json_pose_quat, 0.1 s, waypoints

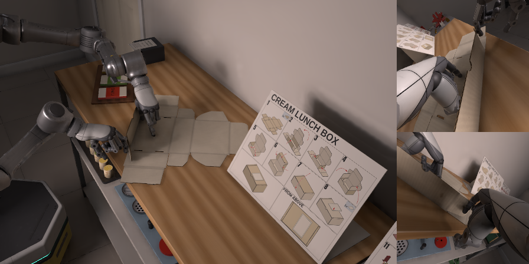R 652 -152 31, 33 3 -94, 94 10 33, 37, tips 13 14 131, 16 87 133, 7 47 79, -11 43 70. L 721 31 17, 1 0 -100, -59 81 -1, 63, tips 10 4 134, 16 -105 136, 6 -47 80, -11 -43 71. Base. Camera 1030 -1174 920, -8 79 -60, 99 10 0
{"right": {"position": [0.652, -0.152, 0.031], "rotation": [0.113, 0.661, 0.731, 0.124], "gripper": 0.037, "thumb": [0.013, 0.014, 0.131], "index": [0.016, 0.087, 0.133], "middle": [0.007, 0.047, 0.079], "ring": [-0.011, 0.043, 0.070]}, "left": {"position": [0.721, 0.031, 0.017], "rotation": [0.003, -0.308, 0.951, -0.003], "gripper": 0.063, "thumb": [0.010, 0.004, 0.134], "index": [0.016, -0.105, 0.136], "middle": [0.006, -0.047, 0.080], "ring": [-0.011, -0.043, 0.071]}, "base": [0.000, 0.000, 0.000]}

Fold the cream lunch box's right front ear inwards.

{"right": {"position": [0.671, -0.140, 0.031], "rotation": [0.118, 0.657, 0.733, 0.131], "gripper": 0.011, "thumb": [0.014, 0.034, 0.127], "index": [0.018, 0.069, 0.129], "middle": [0.007, 0.047, 0.075], "ring": [-0.011, 0.043, 0.067]}, "left": {"position": [0.721, 0.033, 0.007], "rotation": [0.000, -0.308, 0.952, 0.000], "gripper": 0.062, "thumb": [0.010, 0.001, 0.134], "ring": [-0.011, -0.043, 0.072]}}
